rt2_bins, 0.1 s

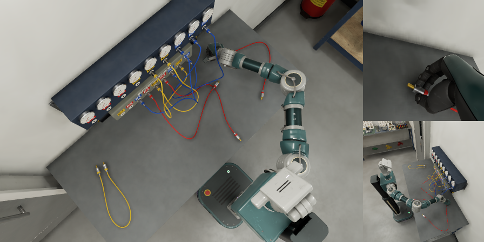R 698 -394 31, 8 8 -99, 87 -49 3, 10, tips 14 32 124, 24 57 125, 5 57 125, -10 40 60, -21 40 55. Base. Camera 326 179 1322, 16 -15 -97, -69 -72 0

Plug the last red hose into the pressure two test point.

0 114 124 137 128 128 128 255 128 125 130 128 128 128 128 129 129 128 128 127 128 128 127 128 128 128
